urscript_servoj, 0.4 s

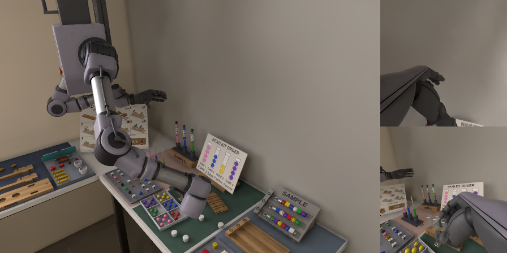R joints -19 50 71 135 -74 -68, 259 -390 890, -14 77 -62, 86 41 31, 28, tips 15 25 125, 22 68 125, 5 68 125, -11 40 66, -27 38 59. L joints -37 6 140 77 -29 -4, 344 108 1104, 40 -89 -22, -88 -30 -37, 96, tips 15 12 123, 26 -105 124, 5 -106 125, -16 -106 121, -40 -102 103. Torso joints 585. Base. Camera -98 -1221 1560, 39 82 -41, 90 -44 -3
servoj([-0.3278, 0.8775, 1.2384, 2.3647, -1.2989, -1.1852]) # right
rq_move(182) # right
set_thumb([0.015, 0.025, 0.125]) # right
set_index([0.022, 0.068, 0.125]) # right
set_middle([0.005, 0.068, 0.125]) # right
set_ring([-0.011, 0.040, 0.066]) # right
set_little([-0.027, 0.038, 0.059]) # right
servoj([-0.6508, 0.1048, 2.4393, 1.3501, -0.4996, -0.0701]) # left
rq_move(0) # left
set_thumb([0.015, 0.012, 0.123]) # left
set_index([0.026, -0.105, 0.124]) # left
set_middle([0.005, -0.106, 0.125]) # left
set_ring([-0.016, -0.106, 0.121]) # left
set_little([-0.040, -0.102, 0.103]) # left
set_torso([0.585])
set_base([0.000, 0.000, 0.0000])

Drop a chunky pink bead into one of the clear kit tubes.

servoj([-0.4094, 0.9533, 1.3831, 2.3240, -1.2466, -1.2902]) # right
rq_move(181) # right
set_thumb([0.015, 0.026, 0.125]) # right
set_index([0.022, 0.069, 0.125]) # right
set_little([-0.027, 0.037, 0.059]) # right
servoj([-0.6505, 0.1045, 2.4396, 1.3480, -0.4996, -0.0683]) # left
set_base([0.000, 0.000, -0.0004])
